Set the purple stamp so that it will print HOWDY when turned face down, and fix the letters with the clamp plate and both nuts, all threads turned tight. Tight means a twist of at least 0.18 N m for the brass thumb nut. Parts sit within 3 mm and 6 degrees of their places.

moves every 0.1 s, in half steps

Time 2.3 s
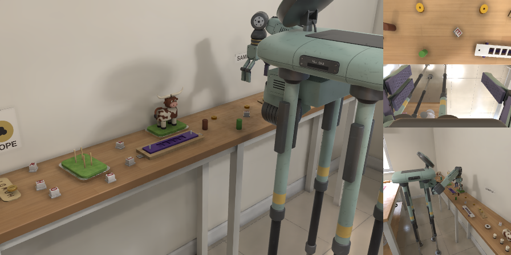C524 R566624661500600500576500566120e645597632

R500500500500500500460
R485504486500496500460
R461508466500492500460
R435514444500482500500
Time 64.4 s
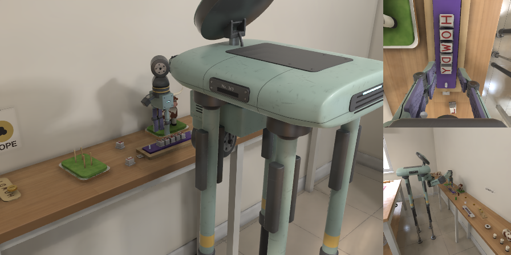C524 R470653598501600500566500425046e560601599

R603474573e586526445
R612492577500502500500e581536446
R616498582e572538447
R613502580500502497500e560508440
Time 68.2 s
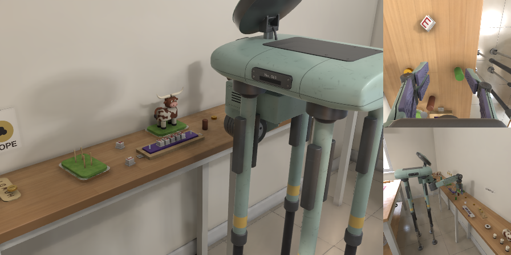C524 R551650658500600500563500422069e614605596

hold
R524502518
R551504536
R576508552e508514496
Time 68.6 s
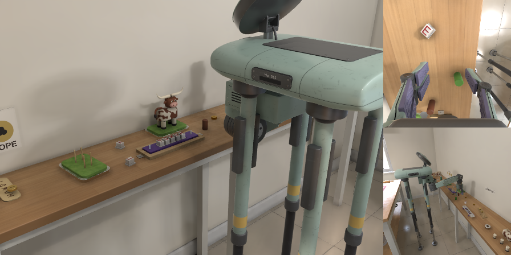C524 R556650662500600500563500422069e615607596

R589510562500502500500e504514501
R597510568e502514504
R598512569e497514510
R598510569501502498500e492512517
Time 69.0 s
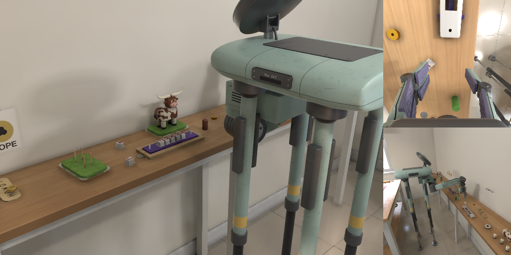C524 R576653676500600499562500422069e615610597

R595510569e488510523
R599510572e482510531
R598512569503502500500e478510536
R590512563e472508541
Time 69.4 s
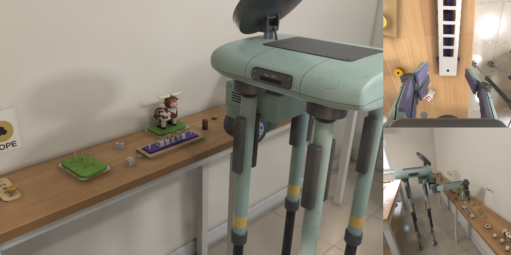C524 R597655691499600499561500421069e611612604

R581514559e466508545
R558520543
R535522526
R516514512
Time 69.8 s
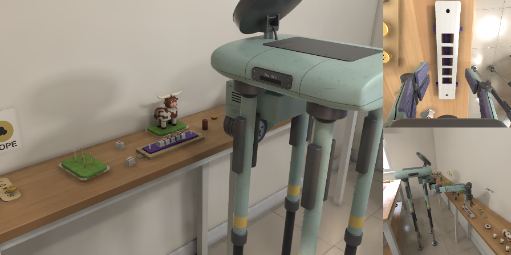C524 R610659700499600499561500420069e606615612

hold
hold
hold
hold
hold
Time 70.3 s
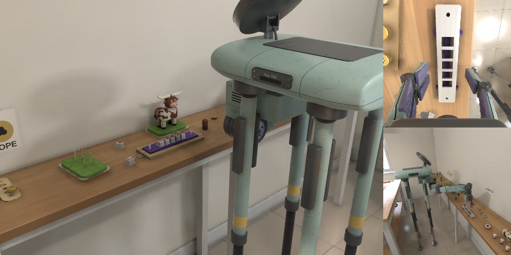C524 R610659700500600500561500420069e606615612

hold
R500498500
hold
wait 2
R500528500498502499500
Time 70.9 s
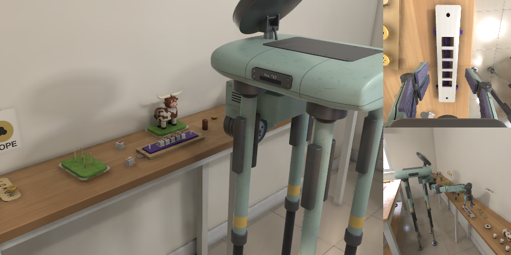C524 R610659700500600500561500420069e606615612

R502552501
R502552501
R500532500500500500472
R498516499
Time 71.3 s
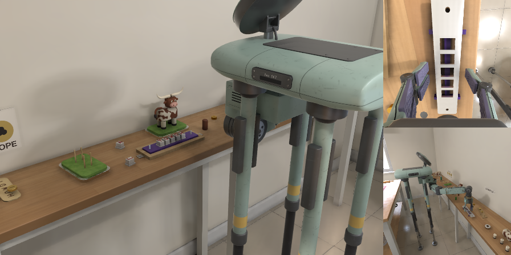C524 R611669700500600499560499420068e607620611

R500508500
hold
hold
hold
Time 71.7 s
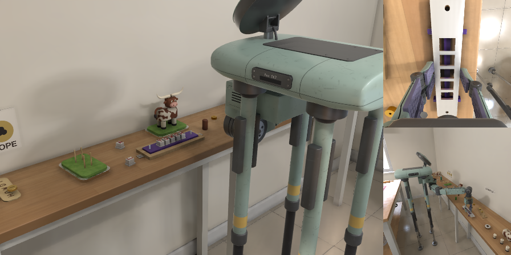C524 R611670700500600499560499420048e607621611

R490466493500492500500e502480491
R477436480500482500500e506464485
R451430456502466501490e524460461
R423448432500452503500
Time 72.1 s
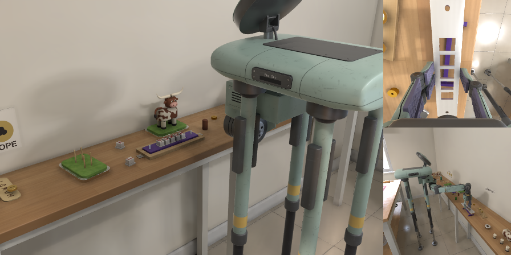C524 R605660696501600500570500429047e610615607

R405468416499436502500
R401484413497426500500e533498450
R398494413499422502500e525490456
R401498413499422502500e518474456
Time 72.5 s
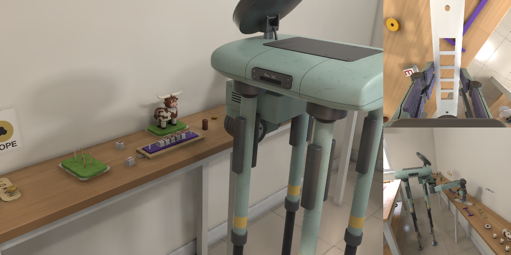C524 R584655677501600501596499473047e617613595

R397498410498420503500e514480465
R396500409496420502500e510498480
R396500412499420502500e506512495
R398500413499420502500e502514504
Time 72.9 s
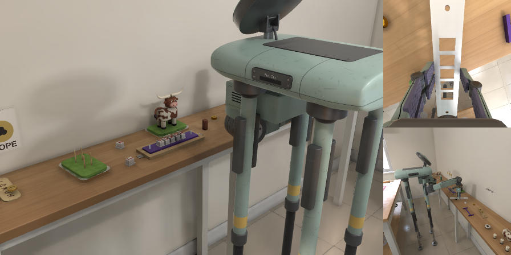C524 R563655658501600501595499531047e620611590

R397498410499418502500e495508514
R398498413499420502500e488480513
R396500412499420502500e480476523
R396500409497420500500e474490541
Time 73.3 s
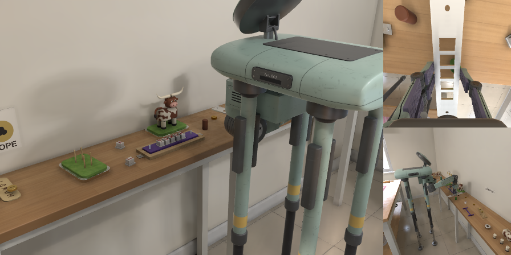C524 R541655639500600501561499579047e618608593

R395500411499418502500e465500556
R396498412499420502500e454500568
R396498412499420502500e438500579
R398498413499420502500e423496585
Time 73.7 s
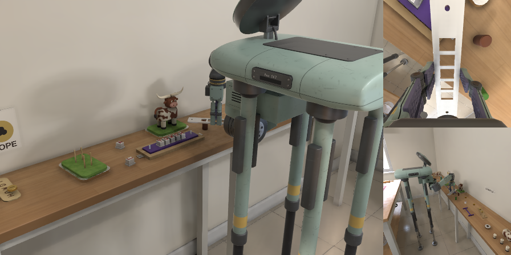C524 R519655620500600501507499600047e608608607

R395500411499418502500e405490589
R396500412499422502500e387486587
R399500414499430502500e374488581
R407500420499442502500e369496571
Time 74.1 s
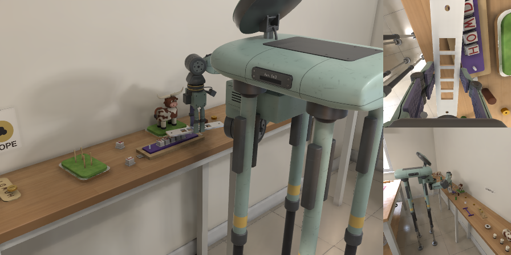C524 R498655601500600501452499588047e584604625

R428508439499460502500
R453514460499474502500
R476510479
R492502494499496502500
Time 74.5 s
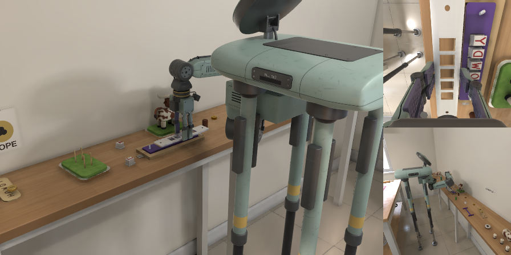C524 R487657592500600501434499575047e567604632

hold
hold
R478506523
R455512546
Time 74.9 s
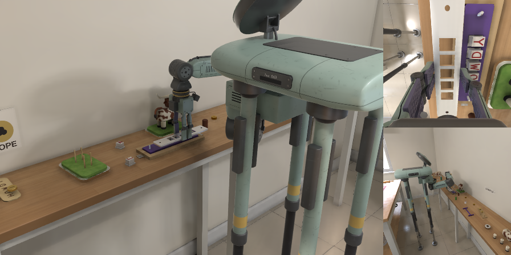C524 R485658593499600501434499575047e567605633

R448514556e467506510
R452512554503502500500e473502510
R472506531e481500506
R489502512e493500502
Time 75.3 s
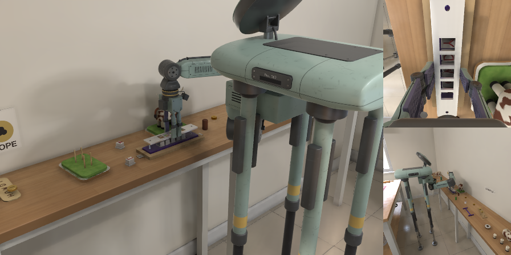C524 R476661603500600501435500576047e560607635

Re503498500
hold
hold
R500506500
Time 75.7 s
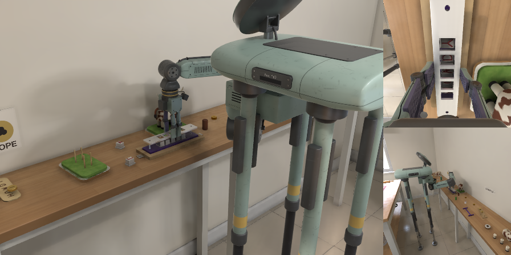C524 R476661603500600501435499576047e560606635

R499512502
R497516500
R498514499499498502500
R501514498
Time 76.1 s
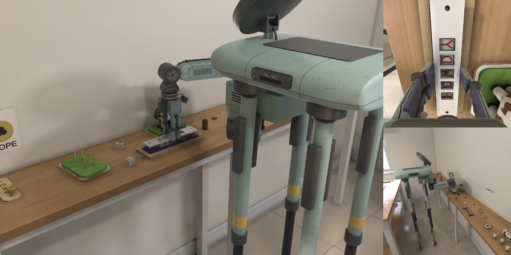C524 R476664603500600501434499575047e560608635

R502514501
R500516500
R500516500
R500510500
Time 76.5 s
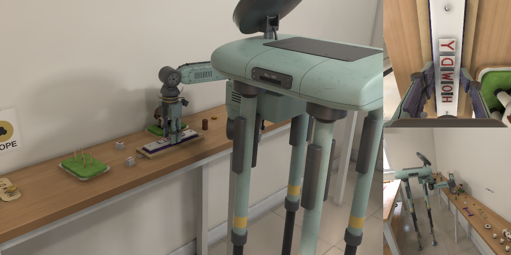C524 R476667603499600501434499575047e561610636

hold
hold
R500500500502500501510
R500498500502500501506
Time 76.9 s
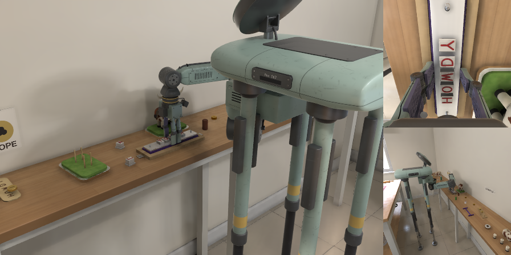C524 R476668604499600501434498575049e561610636

hold
hold
hold
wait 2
R500476500e499482494
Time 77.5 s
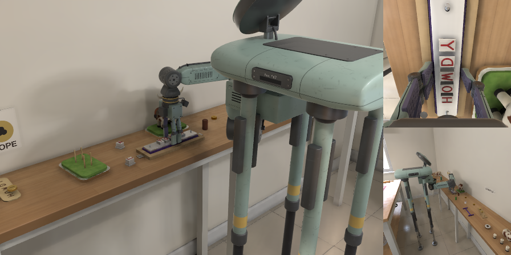C524 R476667603499600501434498575053e561610636

R502450504500502500492
R516442525500508500500
R536450549498514499500
R557470573498526499500e576500475
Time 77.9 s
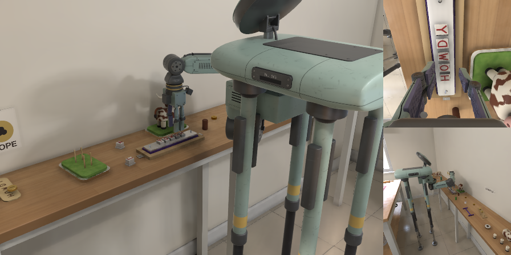C524 R481656611499600501440499580045e566607633

R577490588500536500500e596508465
R587500591500540500500e598514459
R588502586500540500500e587516458
R591502589500542500500e579514455
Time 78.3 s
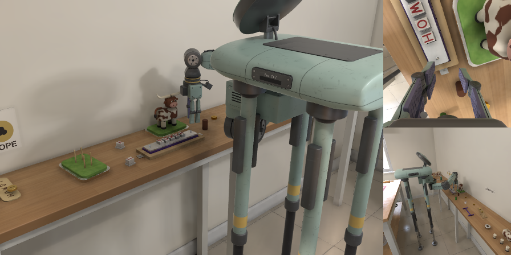C524 R499655630499600501466499594045e587609625

R590500590500544500500e568512456
R585500589500542497500e553510462
R582502594500542497500e537506470
R571502601501542498500e522502481
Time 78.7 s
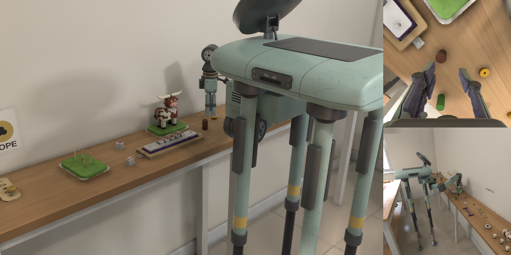C524 R518655650499600500498500600045e599612617

R555502606501542498500e501498498
R529506607501542498500e480498517
R506516602501540498500e464500531
R496528572501530498500e470506527
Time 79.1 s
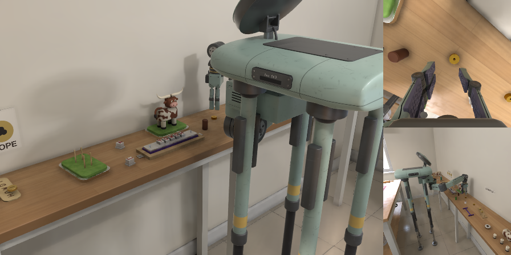C524 R524657672500600499527501596045e596612619

R494536538501518498500e482512517
R495526514503510500500
hold
hold
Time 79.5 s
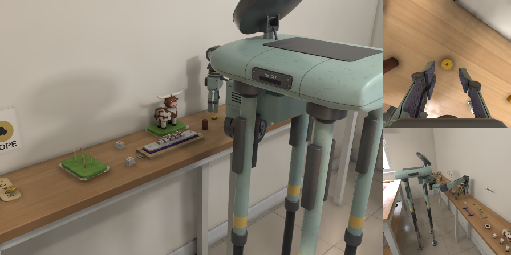C524 R523662675500600500533500594045e594614621

hold
R499500502
hold
R497514500
R496540499
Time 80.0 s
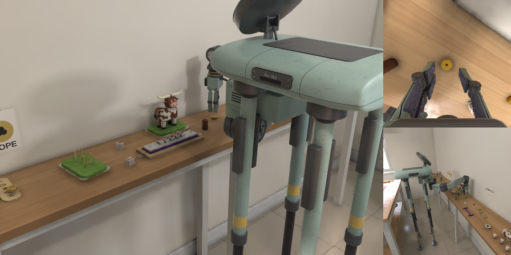C524 R523663675500600500533500594045e594615621

R496550499
R499542502
R499524502500500500474e503508500
R500512500e500500500
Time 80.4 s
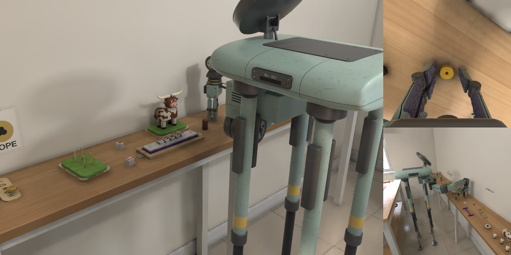C524 R522671675500600500533500594045e595619622

Re500500500
R500502500
hold
hold
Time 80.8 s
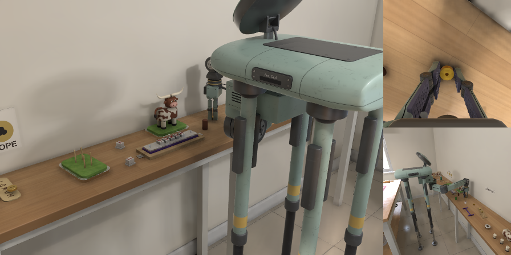C524 R522672675500600500533500594025e595619622

hold
R500500500500500500492
hold
hold
R498466493500478500500
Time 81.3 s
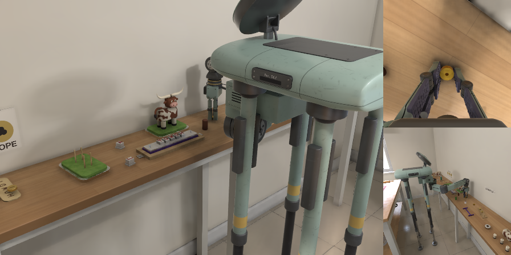C524 R522672675500600500532500595025e595619622

R490432480500454500500e499470494
R474420445500428500500e502466491
R459434412500410500500e503478492
R447456390500400500500e500466490
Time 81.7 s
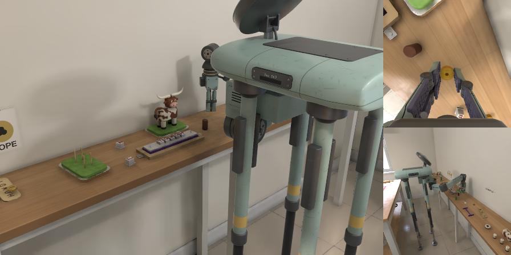C524 R516656661500600501475499597025e595613621

R445478381497400500500e494470495
R441492376497400500500e487494508
R441500376497398500500e477512520
R445502381497400500500e466518529
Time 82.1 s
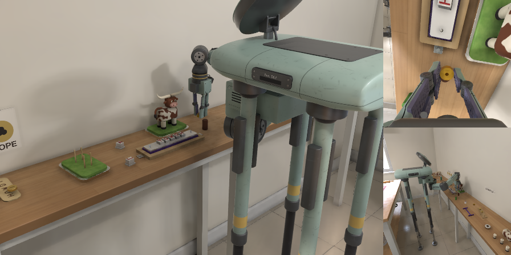C524 R504654635500600501416500554025e592610622

R447502388497400500500e463490522
R459506412497418500500e466480515
R472510441500440500500e474496515
R486508472499470502500
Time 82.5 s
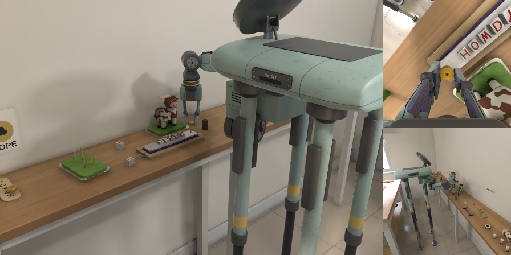C524 R496656618500600501400500503025e585609626

hold
R498500499
R500500500500500500500
R499504502
